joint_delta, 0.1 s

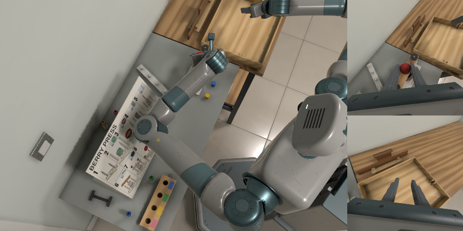R joints 67 85 -78 121 -135 64 70, 583 -560 173, 59 -24 -77, -38 -92 0, 42. L joints 70 0 -75 105 -140 90 58, 583 -208 198, 49 -35 -80, -58 -81 0, 36. Torso joints 749. Base. Camera 176 431 1434, 23 -27 -93, -75 -66 0

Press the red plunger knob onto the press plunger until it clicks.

R500500500500500499500500 L498501499501498499500464
